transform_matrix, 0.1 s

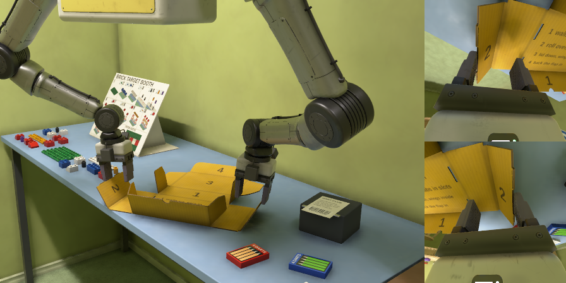R 269 -139 75, -2 10 -99, 24 -96 -11, 62. L 167 255 75, 3 -10 -99, 25 -96 10, 61. Base. Camera -772 -730 556, 79 55 -27, 57 -82 1
right matrix: 0.970 0.242 -0.025 0.269 0.244 -0.964 0.103 -0.139 0.001 -0.105 -0.994 0.075; gripper: 0.062
left matrix: 0.969 0.246 0.026 0.167 0.247 -0.964 -0.102 0.255 0.000 0.105 -0.994 0.075; gripper: 0.061
base: 0.000 0.000 0.000

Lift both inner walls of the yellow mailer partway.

right matrix: 0.968 0.251 -0.024 0.271 0.252 -0.964 0.087 -0.146 -0.002 -0.090 -0.996 0.063; gripper: 0.060
left matrix: 0.969 0.246 0.023 0.165 0.247 -0.965 -0.089 0.263 0.000 0.092 -0.996 0.063; gripper: 0.059
